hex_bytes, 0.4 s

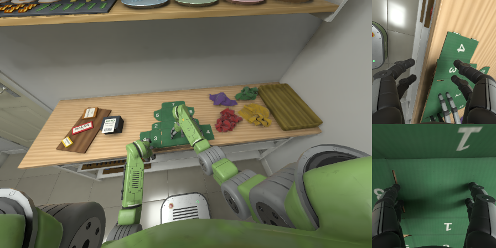R -30 781 446, 0 100 1, -99 0 -14, 126, tips 18 -74 147, 18 75 146, -18 74 146, -18 -74 147. L -232 742 313, -6 91 40, -33 -40 86, 75, tips 18 46 146, 18 -45 147, -18 -45 146, -18 45 147. Base. Camera 1655, 0 82 57, 100 0 0

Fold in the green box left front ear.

7FC8008038008008000F880080080080080080080080080080080080081BA82928A1F8186A967D800800800800800800800800800800800800800800800
